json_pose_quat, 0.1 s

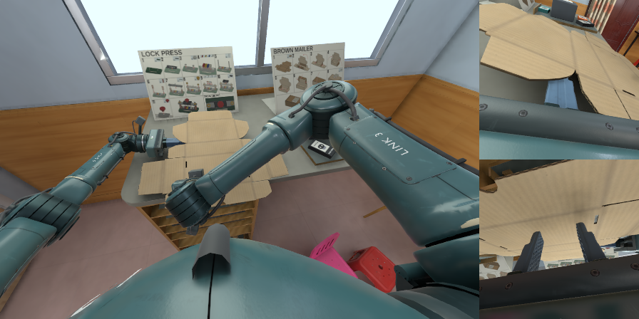R 413 64 41, 74 2 -67, -4 100 -2, 49. L 604 143 41, 10 -98 -15, -100 -10 0, 0. Base. Head -7 46. Camera 109 -10 434, 69 -8 -72, -12 -99 0
{"right": {"position": [0.413, 0.064, 0.041], "rotation": [0.408, -0.021, 0.913, -0.001], "gripper": 0.049}, "left": {"position": [0.604, 0.143, 0.041], "rotation": [0.440, 0.562, -0.507, 0.483], "gripper": 0.000}, "base": [0.000, 0.000, 0.000], "head": [-0.121, 0.801]}

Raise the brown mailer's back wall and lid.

{"right": {"position": [0.435, 0.077, 0.026], "rotation": [0.484, -0.009, 0.875, 0.001]}, "left": {"position": [0.604, 0.144, 0.041]}}
